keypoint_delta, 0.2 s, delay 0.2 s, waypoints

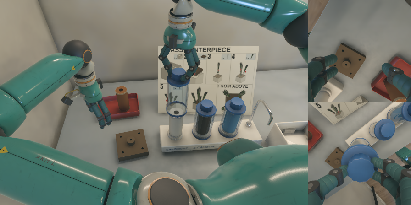R 58 371 516, 0 100 -1, 86 -1 -51, 32, tips 0 -24 145, 12 26 146, -12 23 146. L -208 511 478, 1 100 -1, -64 1 77, 73, tips 0 46 145, 12 -45 146, -12 -45 147. Base. Camera 710, -3 69 72, 100 4 0

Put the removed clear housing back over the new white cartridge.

R499542498513500494488500508t500528489i500473488m500477491 L501500500496499503502499497t500500500i500500500m500500500 B500500500
